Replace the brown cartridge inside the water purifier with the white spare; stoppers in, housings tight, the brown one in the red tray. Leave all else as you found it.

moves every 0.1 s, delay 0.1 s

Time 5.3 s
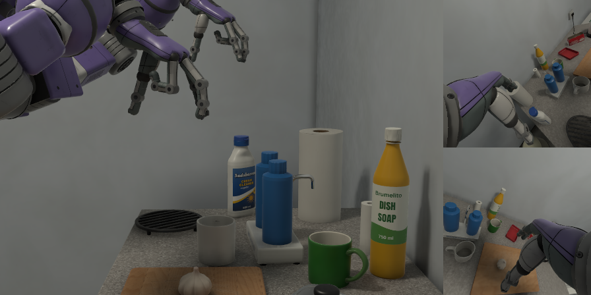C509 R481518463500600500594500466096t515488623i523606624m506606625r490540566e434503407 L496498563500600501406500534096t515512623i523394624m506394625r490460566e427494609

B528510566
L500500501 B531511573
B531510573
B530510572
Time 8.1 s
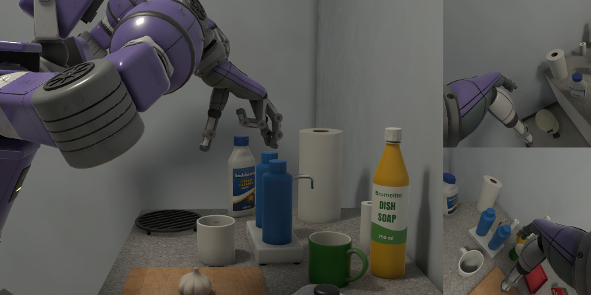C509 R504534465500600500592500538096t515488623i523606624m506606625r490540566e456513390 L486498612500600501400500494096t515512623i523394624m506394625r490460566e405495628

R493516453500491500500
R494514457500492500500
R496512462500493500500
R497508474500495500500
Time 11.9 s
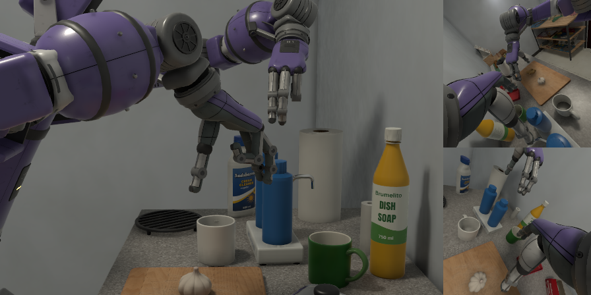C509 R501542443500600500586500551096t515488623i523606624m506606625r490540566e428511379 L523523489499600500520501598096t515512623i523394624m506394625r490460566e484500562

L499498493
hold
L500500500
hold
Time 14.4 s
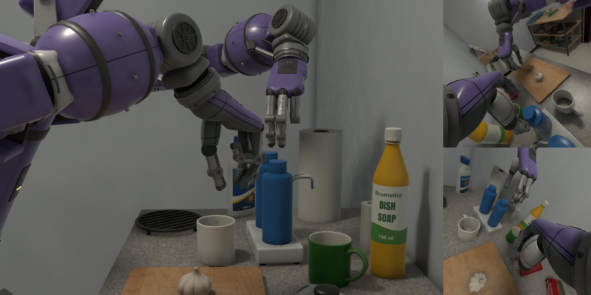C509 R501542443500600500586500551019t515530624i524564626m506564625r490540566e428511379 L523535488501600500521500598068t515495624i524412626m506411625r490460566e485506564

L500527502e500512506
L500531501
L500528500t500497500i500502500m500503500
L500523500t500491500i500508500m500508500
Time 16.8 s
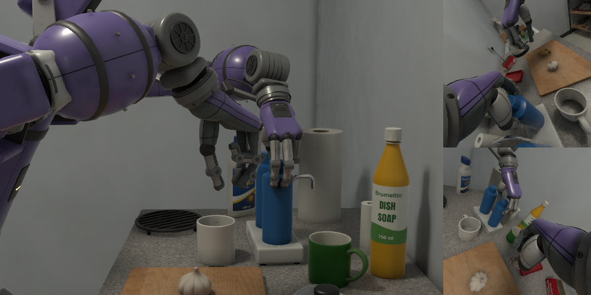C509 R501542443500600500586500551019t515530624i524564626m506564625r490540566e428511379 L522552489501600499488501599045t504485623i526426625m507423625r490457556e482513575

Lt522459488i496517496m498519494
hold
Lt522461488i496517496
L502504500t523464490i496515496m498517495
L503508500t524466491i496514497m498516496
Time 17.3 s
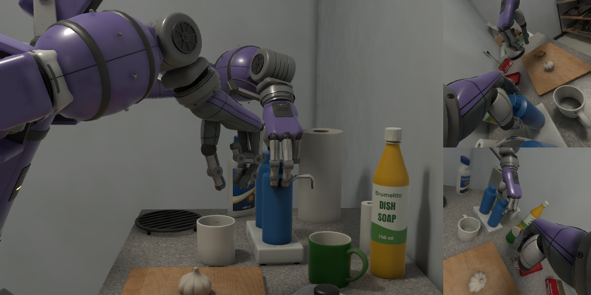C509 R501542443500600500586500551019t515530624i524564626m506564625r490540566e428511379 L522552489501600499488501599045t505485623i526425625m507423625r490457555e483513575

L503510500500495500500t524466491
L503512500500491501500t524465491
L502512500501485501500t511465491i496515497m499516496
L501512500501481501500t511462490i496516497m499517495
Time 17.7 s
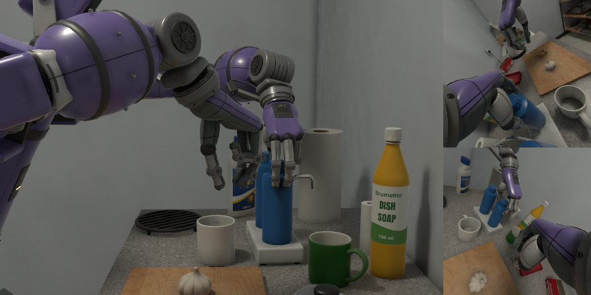C509 R500542443501600500586499551019t515530624i524564626m506564625r490540566e428511379 L523552489501600499483501598045t506485623i526425625m507424625r490457555e482512575

L502511500500481501500t512462490i496517497
L503511501500484501500
L504511501500486501500t518464492i496514497
L504511502501487501500t520466493i496512497m498516496
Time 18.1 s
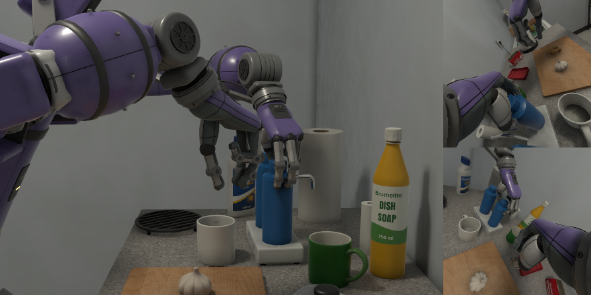C509 R500542443501600500586499551019t515530624i524564626m506564625r490540566e428511379 L522553488501600498461502592041t495483621i526429625m507424624r490457555e481511578

L504510502501488501500t521468494i496511497m498515496
L505510502501487501500t522470496i497510498m498514497e499496502
L505510503501478501500t522471496i496509498e500490499
L504510503501466502500t522473497m499513497e501490496
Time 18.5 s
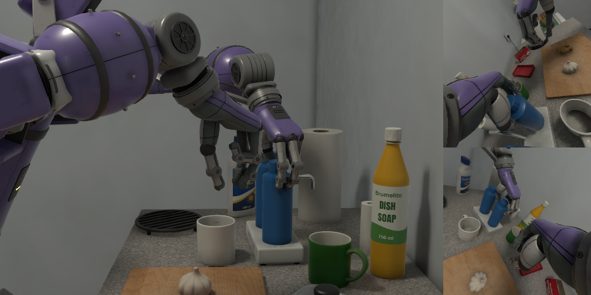C509 R500542443501600500586499551019t515530624i524564626m506564625r490540566e428511379 L522553488501600498449502586039t493481620i527429624m507424625r490457555e481508578

L503509503501455502500t523476498i496508499m499512497
L503508503501449501500t526478499i496507499
L502507503501454501500t525479499i496508498
L500508500500468501500t518474496i496511498
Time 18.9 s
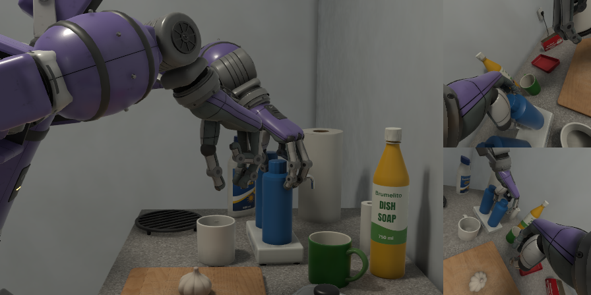C509 R500542443500600500586500551019t515530624i524564626m506564625r490540566e429512379 L523553489501600499409501541042t500483622i526425625m506424625r490457555e483503572

L500508499500479501500t515464491i496517496m500517495
L500508498500481500500t515457487i496521495m500520493e503496485
L500508498501482500500t515457486e503496483
L500507498501482500500
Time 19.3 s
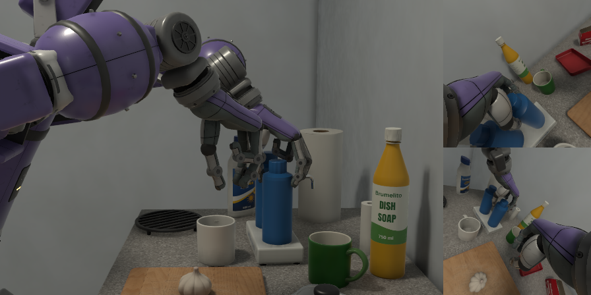C509 R500542443501600500586500551019t515530624i524564626m506564625r490540566e428511379 L523552489501600499401501511042t501482622i526425625m506425625r490457555e484501566

L500507498500472501500
L500506498500459501500t516462490i496518496m500518494
L500505498500454501500t507482498i498508499m500508498e503501457
L500504498500458500500t500501500i500499500m500500501e500497461
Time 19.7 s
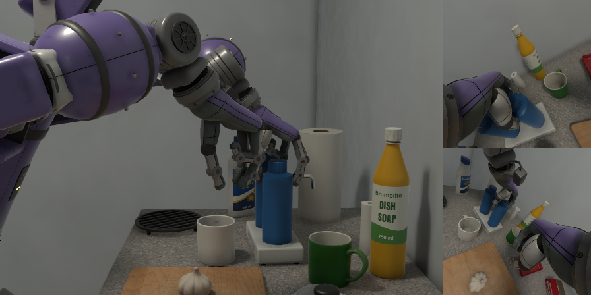C509 R500542443500600500586500551019t515530624i524564626m506564625r490540566e428511379 L523552489500600499406500465042t500482622i526425625m506424625r490457555e485501553

L500504498500473500500m500499500e499498474
L500504498500488500500t502502500i500498500m500499500
Lt502502500i500498500m500499499
L499502499t502504500i500496500m500497500
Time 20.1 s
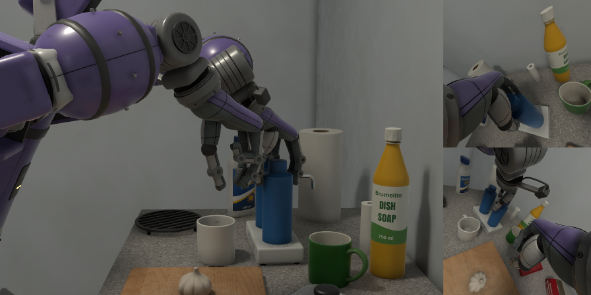C509 R501542443500600500586500551019t515530624i524564626m506564625r490540566e428511379 L523553489501600499422500437048t499485622i526422625m505421625r490457555e485501546

Lt509510502i499491500m501491500r500502505
L500496500500505500500t512507502i498494500m501490500r500501505
L500489500500512500500t511503502m501495500r500500506
L500483500500518500500t507499501m500501500r500501506
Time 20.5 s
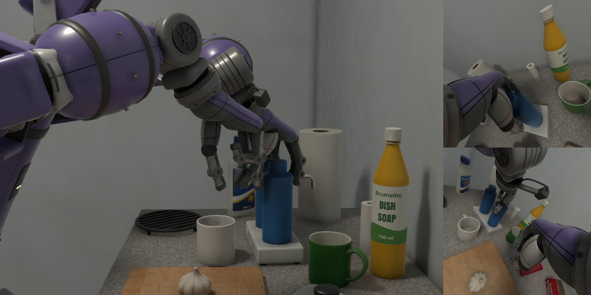C509 R501542443500600500586500551019t515530624i524564626m506564625r490540566e428511379 L523551488501600499418500443064t511493624i525415625m506412625r490458561e485500548

L500481501500520500500i499500500
L501485500500527500500t503493500i499506500m500505500r500501503
L501494500500538500500t502488500i499512500m500509500e497497535
L500499501500548500500i500507500m500512500r500500501e495501544
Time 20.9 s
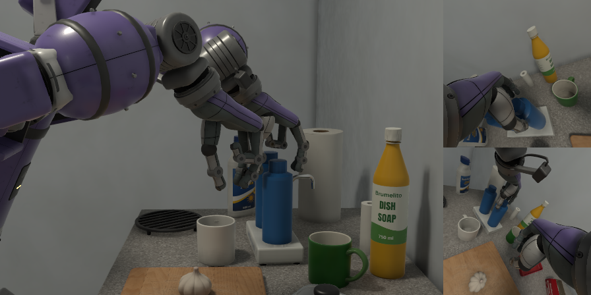C509 R501542443500600500586499551019t515530624i524564626m506564625r490540566e428511379 L523546488500600500404500473056t514488624i524419625m506416625r490460565e484497558

L500500501500551500500t500496500i500505500m500505500
L500499500499551499500t500498500i500502500m500505500
L500500500499550500500t500493499i500505499m500503499r500500499
L500500500500550500500t500500501i500501500m500501500r500501500e495515523
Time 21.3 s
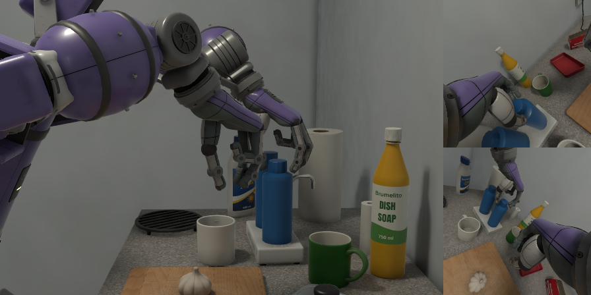C509 R501542443501600500586499551019t515530624i524564626m506564625r490540566e428512379 L523546489501600500410500545040t515481624i524426625m506425625r490460566e482501574

L501500500499549500500t500495500i500503500m500503500r500500499
L501500500499548500500t500502501i500499501m500500501r500500501
L501501500499547500500t500501500
L501501500500549500500t500502500
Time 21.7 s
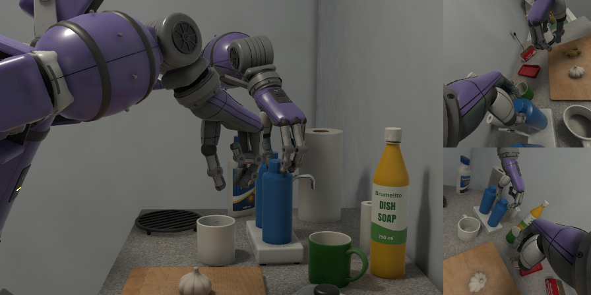C509 R501542443500600500586500551019t515530624i524564626m506564625r490540566e428512379 L523545489500600500462500592035t515478625i524428625m506427625r490460566e482509576

L500500500500549499500e509511469
L500500499500547499500t500494500i500505500m500505500
L500500499500537499500i500506500
L499501500500521500500t500494500i500506500m500505500
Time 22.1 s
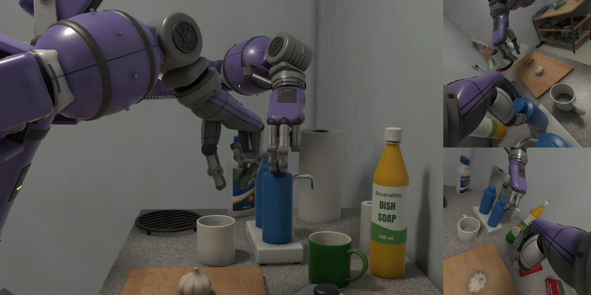C509 R501542443500600500586500551019t515530624i524564626m506564625r490540566e428511379 L523545489500600499534501594030t516476625i524431626m506431625r490460566e485512562

L500500500500498500500t500497499i500502499m500501499
L501501500501476500500t500487496i499505498m500504498r500500498e496497524
L501501500501459500500t501477493i499509497m500508497r500500497
L500499500500450500500t504468488i498515495m499513495r500500497
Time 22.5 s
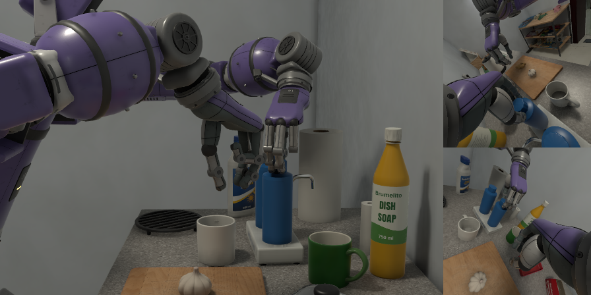C509 R501542443500600500586500552019t515530624i524564626m506564625r490540566e428511379 L523546489500600500517500599025t514474624i524433625m506434624r490460565e484511569

L499499499499449500500t506465486i498517494m499513494r500500497
L499499499499451500500i497518494m499513495r500500497e493476518
L499499498499452500500t507467487i497517495m500512495r500500497e496480507
L500499498500451500500t508471489i497514496m500510496r500500497e501490494
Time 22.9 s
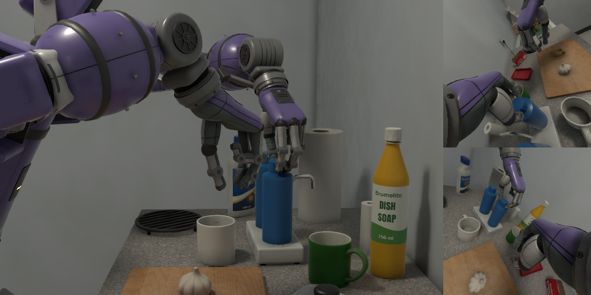C509 R501542443500600500586500551019t515530624i524564626m506564625r490540566e428511379 L523546489500600500439500580022t511473624i524434625m505436624r490460561e481504578

L500500498500450501500t509474492i498512497m500508497r500499497
L500500498500446501500t509479494i499509498m500506498r500499497
L500500498500444500500t509483496i499508498m501504499e508486461
L500500497501443500500t508486496i499506498m501503499r500499498e507484452
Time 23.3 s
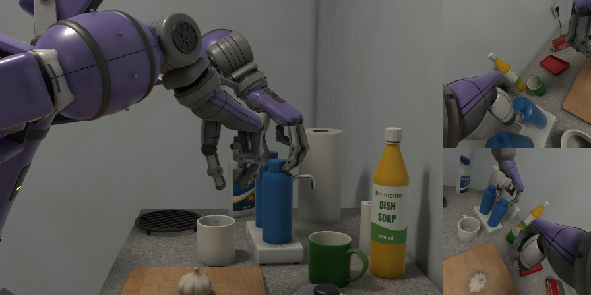C509 R501542443500600500586500551019t515530624i524564626m506564625r490540566e428511379 L523545489500600499404500526023t512473624i524434625m505435624r490459558e483500568

Re500501500 L501500497501444500500t509488498i499505499m500502500e504485448
L501500497501444500500m500502499r500499499e502490445
L501500498501444500500t509485496i498507498m500504498r500499499e499496445
L501501498501445501500t508485496r500499500
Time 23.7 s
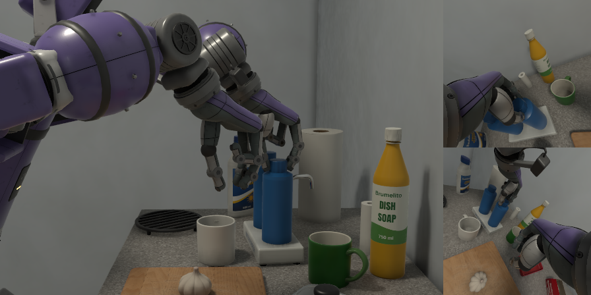C509 R500542443500600500586500551019t515530624i524564626m506564625r490540566e428511379 L523545489501600499415500448025t513474624i524434625m506435624r490458556e484495547

L500501498501453501500t503494499i500504499m500502500e495505455
L500501499500464501500t499501500i501501500m500500501r500501500e494497465
L501501499500486500500t499502500i501500500m500499500r500501500
L501500499501510500500t501502500i500498500m500499500
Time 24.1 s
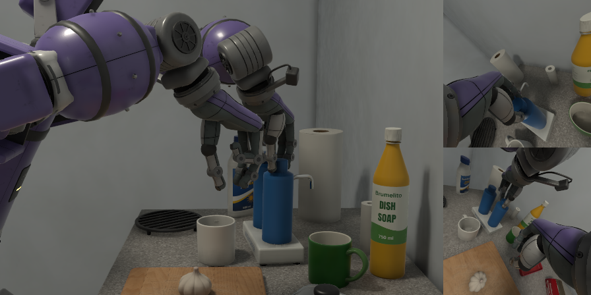C509 R501542443500600500586500551019t515530624i524564626m506564625r490540566e428512379 L523545489501600499459499409027t511475624i524433625m506434625r490458556e482495534

L501501500501531500500t502502500i500497500m500498500e502490525
L500500501500546500500t501504500i500496500m500497500
L499500501500552500500t502505500i500495500m500494500r500501505
L499500501500555500500t502503500m500496500e500496550
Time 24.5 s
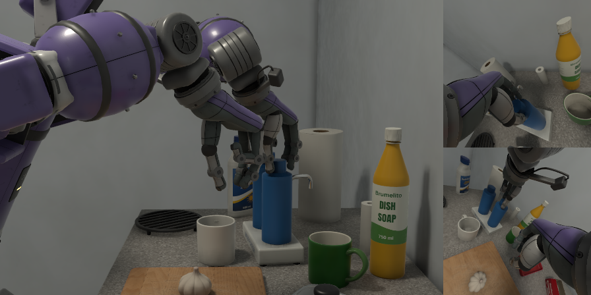C509 R501542443500600500586499551019t515530624i524564626m506564625r490540566e428511379 L524545488501600499420500440034t513479624i524430625m506431625r490458556e483492549

L500500500500555500500t502500500r500501505
L500499500500556500500m501499501r500501505e495504550
L500500500500554500500r500501505
L500500501500554500500
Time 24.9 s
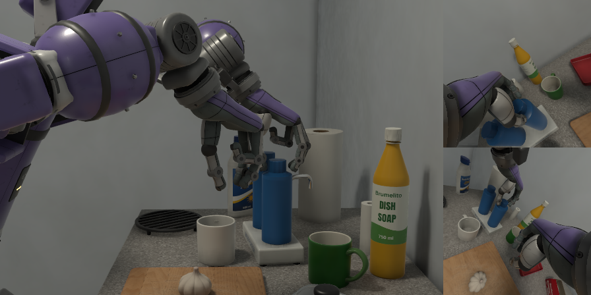C509 R501542443500600500586500551019t515530624i524564626m506564625r490540566e428512379 L523545488501600500401501516038t515480624i524427625m506427625r490460563e482493569

L500500501500552500500
L501499501499550500500e498519520
L502499500499548500500
L502500500499547500500
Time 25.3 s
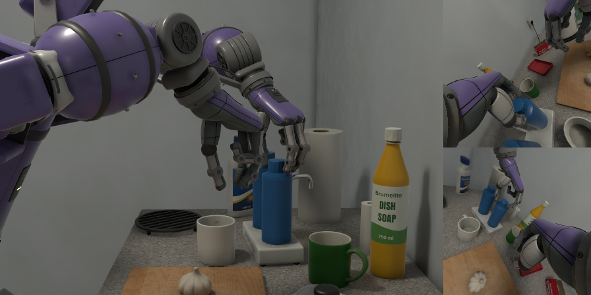C509 R501542443500600500586499551019t515530624i524564626m506564625r490540566e428511379 L523545489501600500439500580038t515480624i524427625m507426626r490460566e481501578

L501501500500548500500
L501501500500552500500
L500500499500552499500t500497500i500503500m500504500
L499500499500543499500t500495500i500505500m500506500
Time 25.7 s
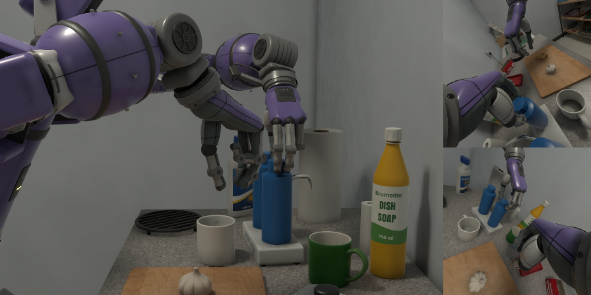C509 R501542443500600500586500551019t515530624i524564626m506564625r490540566e428511379 L524545489500600500508500600038t515480624i524427625m507427626r490460566e484511567

L499500500500531499500m500506500
L499500500500517500500t500496500i500505500m500505500
Lt500496500
Lt500501500i499501500
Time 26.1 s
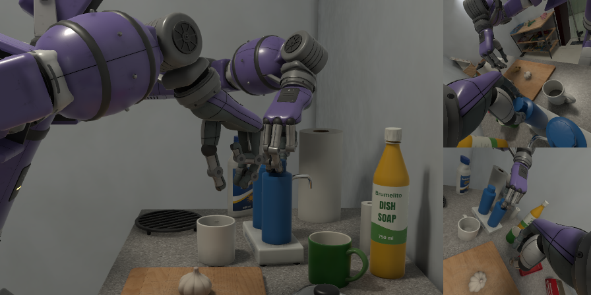C509 R501542443500600500586500551019t515530624i524564626m506564625r490540566e428511379 L523545488500600499544501590027t515475624i524432626m507433626r490460566e486511558

Lt501485496i498507498m499508497r500499499
L501501501500497500500t503472490i498514495m499514493r500500497
L501500501500488500500t503471489i498515495m499515493
L501500500501475500500t503473490r500500497e496497526
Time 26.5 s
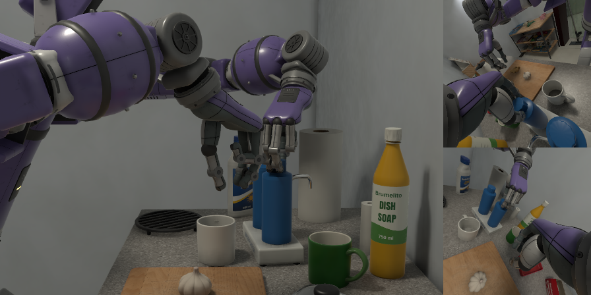C509 R501542443500600500586500551019t515530624i524564626m506564625r490540566e428511379 L523545488500600499540501591023t515473624i524433625m506435625r490460564e485511561

L501500501501461500500t503474491m500514495r500500497
L501500501500451500500t503475491i498514496m500513495
L501500500499448500500t503477493i498513497m500512496r500500497
L500500500499449500500t502482495i499510498m499510497e491475522
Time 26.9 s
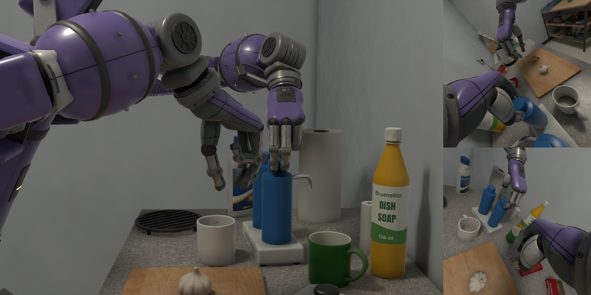C509 R501542443500600500586499551019t515530624i524564626m506564625r490540566e428511379 L523545489500600500483500599023t515473624i524433625m506435625r490460561e482507575

L500500500499452500500t502484496i499508498m499508497r500499497
Re500500501 L500501500500452501500t502487497i499506499m500506498e499487497
L501501499500450501500t502490498i499504499m500505498r500499498
L501501499499446501500t502491498m500504498r500499499
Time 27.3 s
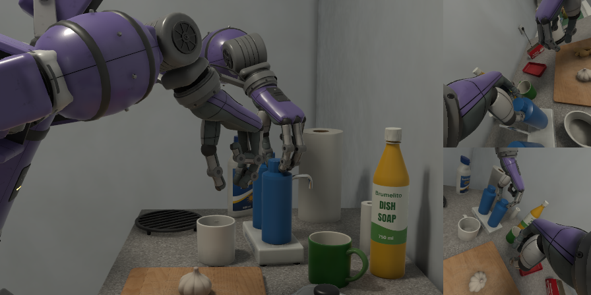C509 R501542443500600500586500551019t515530624i524564626m506564625r490540566e428511379 L523545489500600500423500564024t514474624i524434625m506435625r490459557e481500575

L501501499500446500500i499503499r500499499
L501501499500444500500t503489498r500498499e507488455
L501501499500444500500t504485496i499505499m500505498e504485450
L501501500500443501500t506481495i499506499m500507498
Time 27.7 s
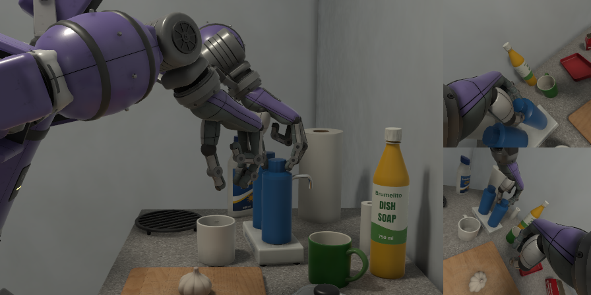C509 R501542443500600500586500551019t515530624i524564626m506564625r490540566e428511379 L523545489500600499402500480025t512475624i524435625m506436625r490457556e484494559

L501500499501444501500t507480495e500498446
L501501499501445501500i499506498
L500501499501451501500t503490498i499503499m500504499
L499501499500461501500t500501500i500501500m500501500e495504464
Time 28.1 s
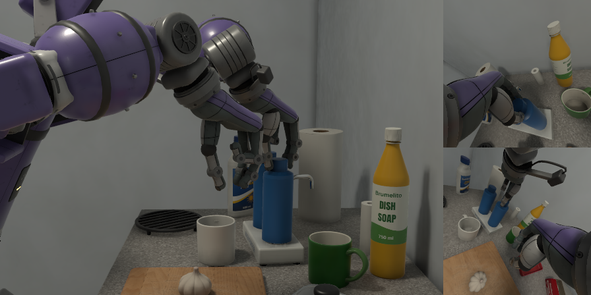C509 R501542443500600500586500551019t515530624i524564626m506564625r490540566e428512379 L523544489501600499438500422024t512474624i524434625m506435625r490456556e483496538

L500501499500481500500t500502500i500499500m500499500
L500501499500505500500t502502500i500498500m500499499e499492501
L500501499500527501500t502501500i500497500m500498499e501489523
L500501500500544501500t502502500i500497500m500497500
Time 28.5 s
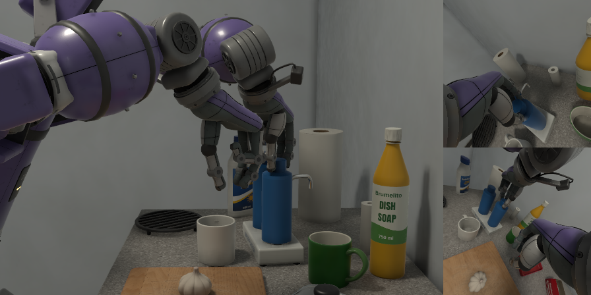C509 R501542443500600500586500551019t515530624i524564626m506564625r490540566e428511379 L523545489501600500450500413029t511477624i524433625m506433625r490456556e482493538

L500500500500553500500t502504500i500495500m500493500r500502504
L500500500500556500500t503504500i500495500m500494500r500503506e500494551
L499500500500555500500t502502500r500503507
L499500500500556500500t501499500r500501506
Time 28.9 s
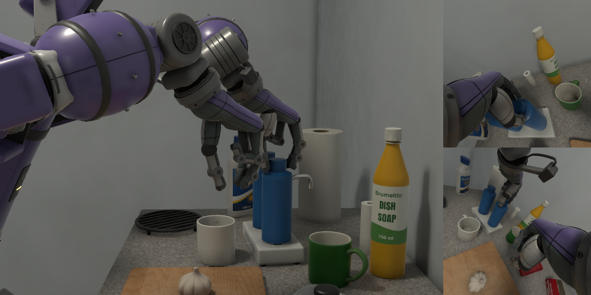C509 R501542443500600500586500551019t515530624i524564626m506564625r490540566e428511379 L524545489501600500404501471039t514481624i524428625m506427625r490459560e483491558

L500500500500556500500r500500504e495511547
L500500501500555501500
L500499500499553500500r500500501
L501500500499550500500r500500501
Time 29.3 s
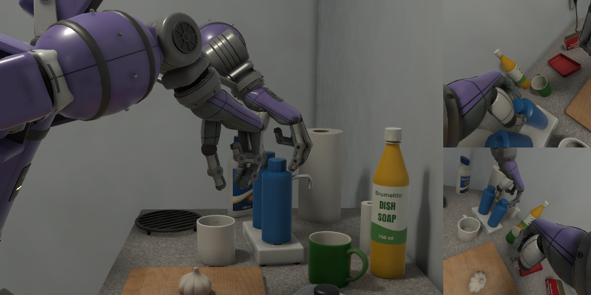C509 R501542443500600500586499551019t515530624i524564626m506564625r490540566e428511379 L523545489500600501413500550038t515480624i524427625m506426625r490460565e481497575

L501500500499548500500
L501499500499548500500
L501499500499548500500
L501500500500550500500
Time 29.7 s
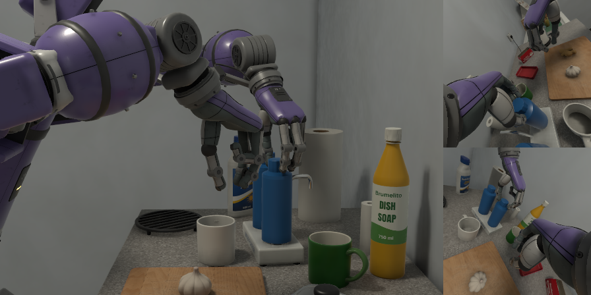C509 R501542443500600500586500551019t515530624i524564626m506564625r490540566e428511379 L523545489500600500474500597038t515480624i524427625m506426625r490460566e482507575

L501501500500553500500t500498500i500502500m500502500
L500501499500545499500t500496500i500505500m500504500
L499500499500533499500t500496500m500504500
L499500500500510499500t500496500i500505500m500504500
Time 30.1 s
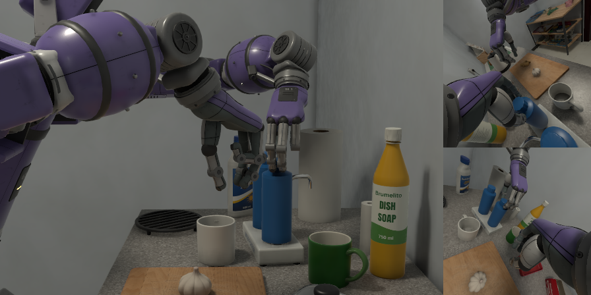C509 R501542443500600500586500551019t515530624i524564626m506564625r490540566e428511379 L523545488500600499533501594033t515477624i524430625m506429625r490460566e485511561

L500500500500485500500t500497500i500504500m500504500e498497516
L501500502501464500500t500501500i500501500m500499500
L501500501501452500500t502486497i499507498m500505498r500500499
L500500500500449500500t504471490i498515495m499512495r500500497
